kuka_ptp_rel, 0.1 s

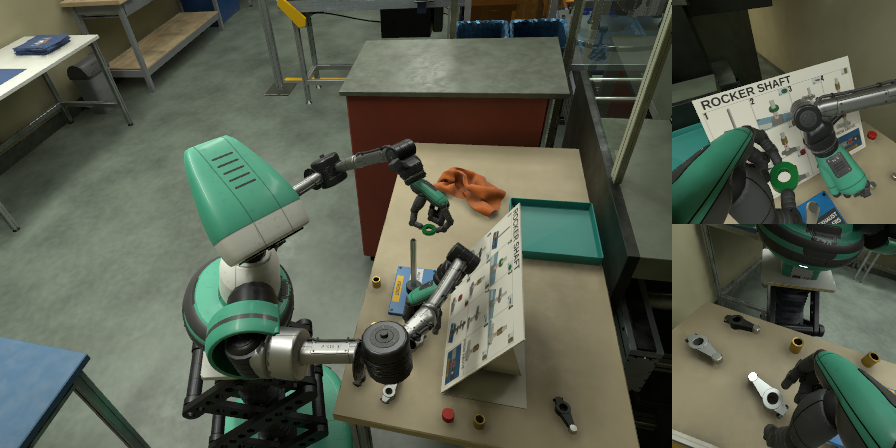R joints 109 21 -100 73 124 -110 -92, 473 -110 899, -4 -40 -92, -90 40 -13, 30, tips 15 15 125, 15 78 125, 6 43 74, -10 40 66, -21 39 60. L joints 95 44 -54 100 97 -75 36, 527 50 1081, -24 -44 -86, -87 49 0, 18, tips 17 -24 106, 17 -70 108, 6 -45 65, -10 -42 57, -21 -41 52. Torso joints 174. Base. Camera 292 -817 1922, 0 75 -66, 99 -10 -12

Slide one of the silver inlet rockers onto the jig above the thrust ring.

R: PTP_REL {A1 -0.22, A2 0.39, A3 -0.85, A4 0.97, A5 -0.07, A6 1.15, A7 -0.03}
R: GRIP(28.9)
R: SET_thumb({thumb_x -0.1, thumb_y 1.9, thumb_z -0.1})
R: SET_index({index_x 0.1, index_y -1.4, index_z -0.1})
L: PTP_REL {A1 -0.52, A2 1.24, A3 0.30, A4 2.60, A5 0.04, A6 0.36, A7 1.41}
L: GRIP(3.0)
L: SET_thumb({thumb_x 0.9, thumb_y -1.3, thumb_z 0.0})
L: SET_index({index_x 0.7, index_y 1.3, index_z -0.4})
L: SET_ring({ring_x -0.9, ring_y -1.0, ring_z -0.9})
